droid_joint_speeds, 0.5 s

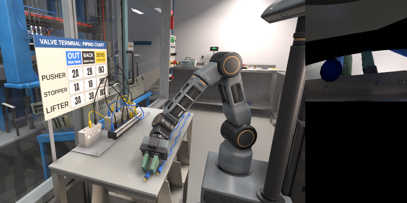R joints -31 12 129 90 48 48, 347 335 25, -2 85 -52, -100 -2 0, 19. Torso joints 298. Base. Camera 139 861 408, 34 -90 -26, -93 -36 1

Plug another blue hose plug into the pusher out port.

[-0.04, 0.03, -0.01, 0.05, -0.03, -0.02, 1.00, 0.000, 0.000, 0.000, 0.000]
